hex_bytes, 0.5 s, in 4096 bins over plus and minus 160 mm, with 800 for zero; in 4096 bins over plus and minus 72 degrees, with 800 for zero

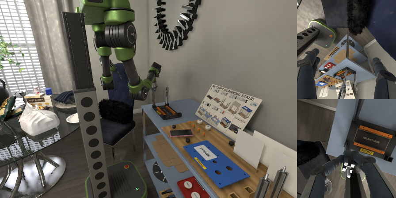R 38 385 1305, 12 98 16, 66 4 -75, 3, tips 0 -12 144, 12 1 145, -12 16 145. L -351 329 1545, 28 94 -19, 56 0 83, 126, tips 0 75 145, 12 -74 147, -12 -74 147. Base. Camera 582, -1 34 94, 100 2 0

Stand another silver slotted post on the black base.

8907C184A7DC7A27FDFF8800800800800800800800800800800800800800800800000800800800800800800800800800800800800
